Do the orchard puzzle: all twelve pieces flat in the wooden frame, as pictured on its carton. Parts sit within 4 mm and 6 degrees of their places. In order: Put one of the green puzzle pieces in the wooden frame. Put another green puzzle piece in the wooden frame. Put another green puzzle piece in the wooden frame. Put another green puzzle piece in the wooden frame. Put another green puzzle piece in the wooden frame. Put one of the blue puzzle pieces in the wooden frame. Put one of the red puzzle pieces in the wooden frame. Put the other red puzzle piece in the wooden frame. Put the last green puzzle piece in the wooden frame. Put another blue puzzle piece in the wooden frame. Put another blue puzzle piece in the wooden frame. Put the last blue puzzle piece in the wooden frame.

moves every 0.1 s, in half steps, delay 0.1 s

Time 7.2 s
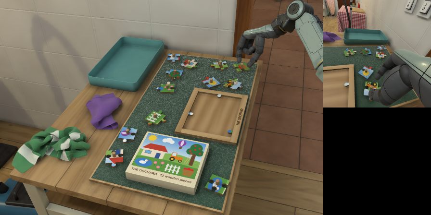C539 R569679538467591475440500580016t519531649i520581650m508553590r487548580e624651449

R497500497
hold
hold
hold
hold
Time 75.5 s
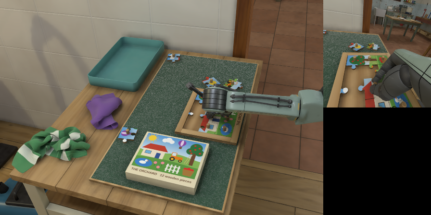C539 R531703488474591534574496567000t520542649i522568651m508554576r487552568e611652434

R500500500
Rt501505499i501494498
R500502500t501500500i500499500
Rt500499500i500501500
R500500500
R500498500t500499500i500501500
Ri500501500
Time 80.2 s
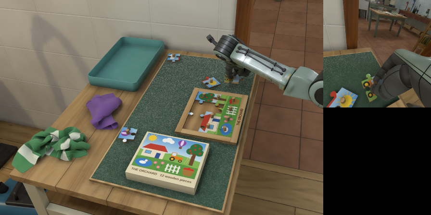C539 R556694537478592531582500557000t520544649i521570650m508552578r487550570e614651443

R487494476502442501500
R488498477502442501500t501510497m500501499r500502499
R487500478500442500500
R486500480500442500500
R487500481500442503500
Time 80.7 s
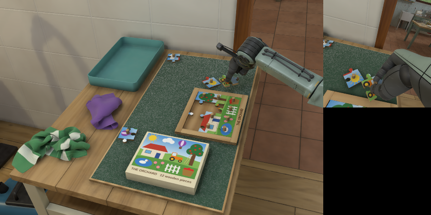C539 R552692530465593515539500592000t519544649i521570650m508554576r487552568e626653432

R487500481500444503500
R487500481499446502500
R487502481499446502500
R487502481499446502500
R486502483499448502500
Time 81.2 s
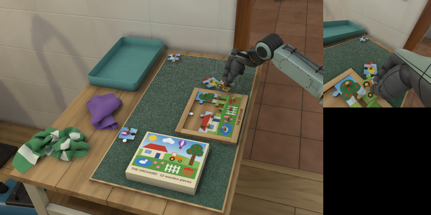C539 R548693523462592495486500599000t519544649i521570650m508554576r487552568e629653429

R486500483499446502500
R484500481500444500500
R484500481500442500500
R483502480499440502500
R483500480499440502500
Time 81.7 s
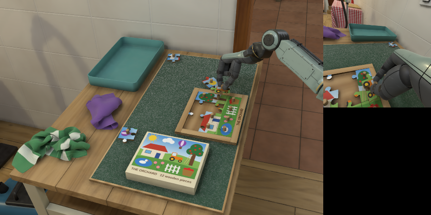C539 R544693517470593477438500578000t519544649i521570650m508554576r487552568e624653437

R483498480499442502500
R483500480497442500500
R483500480498442499500
R483500480498440499500
R483502480498440499500
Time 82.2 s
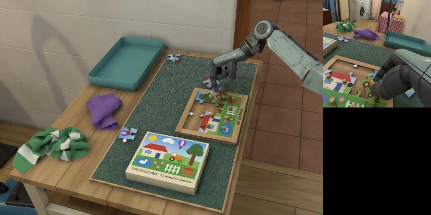C539 R540693511487593464406499533000t519544649i521570650m508554576r487552568e616650452

R483504480498442499500
R483506477498442499500
R484508479498444499500
R484514481499450502500
R489522485499462502500
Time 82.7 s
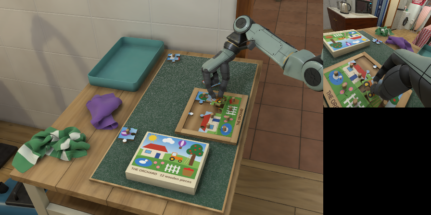C539 R536695505508592463402500479000t519544649i521570650m508554576r487552568e605644466

R494530492500474500500
R497526497500486500500
hold
hold
R503500500501500498500
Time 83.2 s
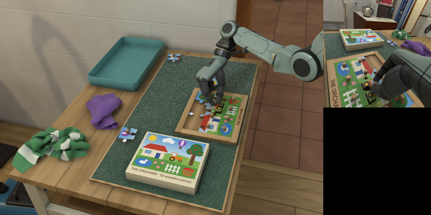C539 R535700504514592464408499462000t519544649i521570650m508554576r487552568e601642470

hold
R500500500500500500500
hold
R502502501499496502500
R503504500
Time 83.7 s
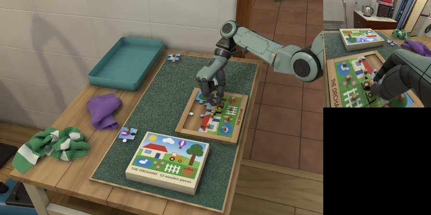C539 R535701504514592464408499461000t519544649i521570650m508554576r487552568e601642470

R503508500
R501512498
R500512500
R501512498
R500500500
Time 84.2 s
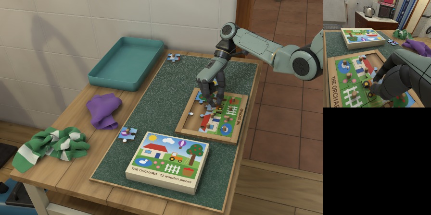C539 R536702504514592464408499460000t520544648i522569650m508554576r487552568e601641471

hold
hold
hold
hold
hold
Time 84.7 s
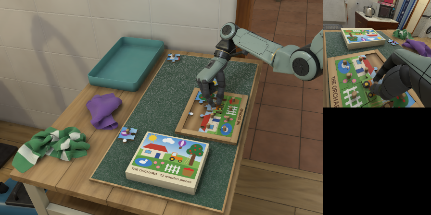C539 R536702504515592464408499460000t519544648i521570650m508554576r487552568e601642470

R500490500t501508498i501492498
R501484498502500501500t501505499i500495499r500499500
R500488497506502502500t501504499i500496499m500500502r500499502
R501494496510504503500m500500503r500499503
Rm500499504r500499503
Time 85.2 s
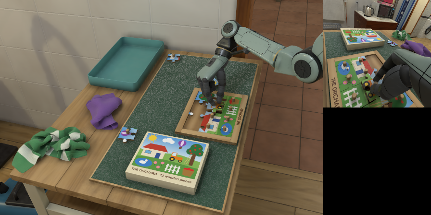C539 R536700504512594468408499462000t519543649i521570650m508554577r487551570e603643467

R501500498
hold
hold
R500500500502500501500
R500500500502500504500
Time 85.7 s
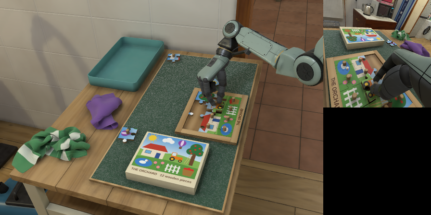C539 R536700504512594469408499462000t519543649i521570650m508553580r487550571e604644467

R501502498503502505500
R500506500
R500510500502500501500
R500512500
R501512498
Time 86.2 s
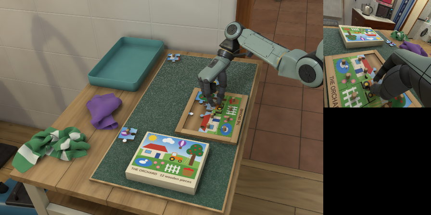C539 R535702504509595471407497462000t519543649i521570650m508553580r487550571e605645465

R501512498
hold
R500502500
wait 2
Rt501504499m500500501
R500502500t500502500i500498500
R500500500t500499500i500501500m500500499
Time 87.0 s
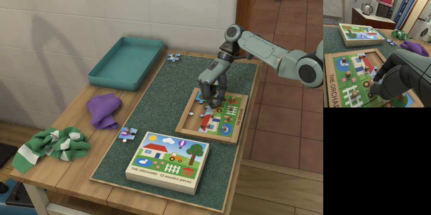C539 R536704503509595471407497462000t520543649i521570650m508553580r487550571e605645465

Rm500500499
R500498500t500499500i500501500
R500494500t500499500i500501500
R500474503503496503500t500498500i499503500
R502458510507492504500t500494500i499506500m500500502r500499502
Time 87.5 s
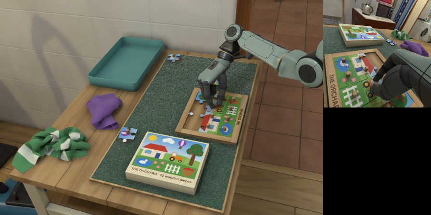C539 R536702503509595471408497462002t519541649i521572651m508553580r487550571e605645465

R502460531516484506500t500491500i499508500m500498504r500499505
R503472549525474511500t500492500m500498505r500499506
R502486562528468516500m500499504r500499505
R504496569528466519500r500499503
R506498570530466520500m500500503
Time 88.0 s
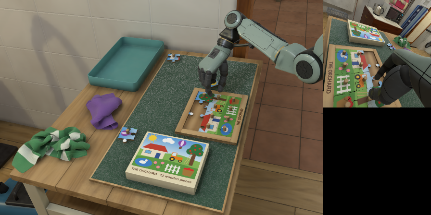C539 R536695516502600492419497442015t519532649i520580651m509551585r487549578e603642471

R508498570529466522500r500500501
R507500569526464525500m499501502
R507502569525466526500r500500501
R507506566523470525500m500501501
R508512562517472523500m500501502
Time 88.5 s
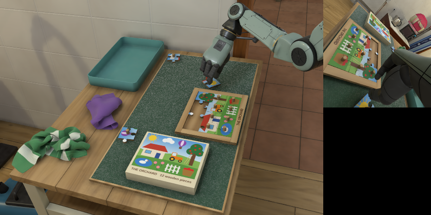C539 R537695537477596514442499418016t519532649i520581651m508551588r487548580e603637481

R505524549513480516500
R504532535509488511500m500501501
R501522517
R499506504502498501500
hold
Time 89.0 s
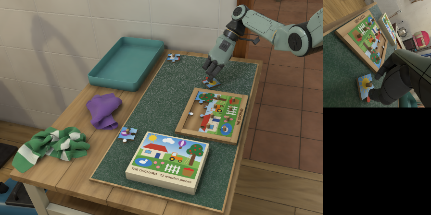C539 R537700547464592518454500411016t519532649i520581651m508552590r487548580e602631489

hold
R501508498t500503500i500496500
R501518498t500506500i500493500
R501520498t500506500i501493500
R500516500t500506500i501493500
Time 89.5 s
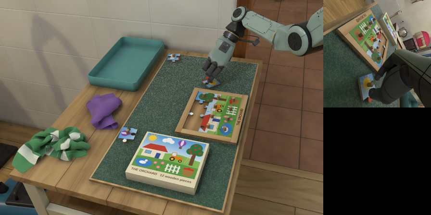C539 R537703547464592518455500411010t519536649i521576651m508553590r487548580e602631489

R500508500t500505500i501493500
Rt500505500i501493500
R500500500t500505500i501493500
Rt500503499i500496499
Rt501507498i501492497m500500498r500500498
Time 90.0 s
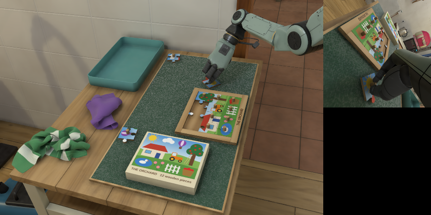C539 R537704547464591518454500411001t519541650i522568652m508553590r487548580e602631489

Rt502511496i502489495m500499496r500500496
Rt502514495i501492496
Rm500500496r500500496
R500496500500502500500t502510497i502490496m500500496r500500497
R498476499500506500500m500500496r500500497
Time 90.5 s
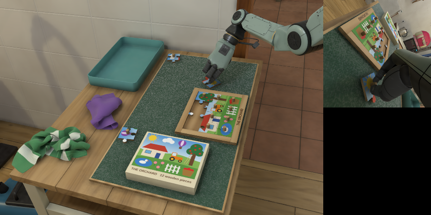C539 R537704547464592518454500411000t519542648i522568651m508552585r487548575e602631489

R498456496500512500500m500500496r500501497
R493456484500524500500
R489464472500532500500m500500496r500501497
R486470464500536500500
R479478453500544500500m500501497r500501497
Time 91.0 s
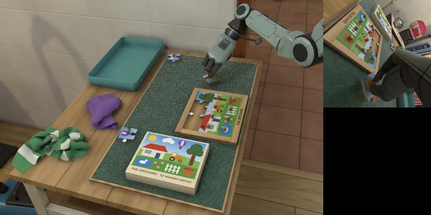C539 R536694543469592526437500422000t519542648i522568650m508552579r487550570e606641476

R474490441500552500500
R471496436502556501500
R472498434502556501500m500501499r500501499
R475500440502554501500
R476502448500552503500
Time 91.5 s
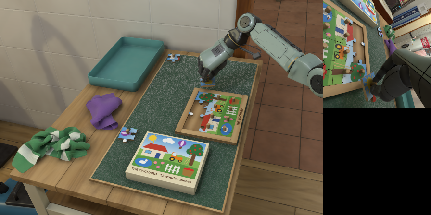C539 R530692527486592537407501463000t519542648i522568650m508554576r487551567e614650450

R476502451500548503500
R478500452500546500500
R479500456500544500500
R481500458502544501500
R481500458502542501500
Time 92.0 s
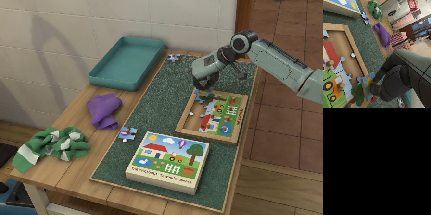C539 R524692514504592540400501508000t519542648i522568650m508554576r487551567e618652439

R480500459500542500500t503510497
R480500459500542500500
R478500458500544500500
R479500456500546500500
R478500452500550500500
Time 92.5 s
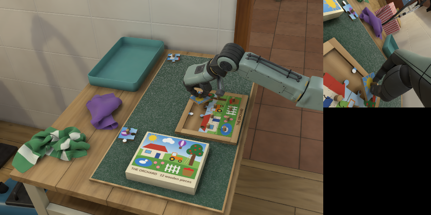C539 R519692502519591536412500547000t519542648i522568650m508554576r487551567e614652437

R475500450500554500500
R472500447500556500500
R473502445500558500500
R476508448500556500500
R479516456498552499500
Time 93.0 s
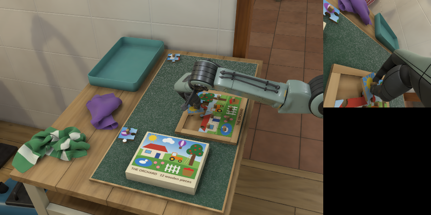C539 R513693487534592522448499585000t519542648i522568650m508554576r487551567e595648436

R486526470498540499500
R493536486498526499500t503509498
R498530499500514500500
R502512501500506500500
R500502500
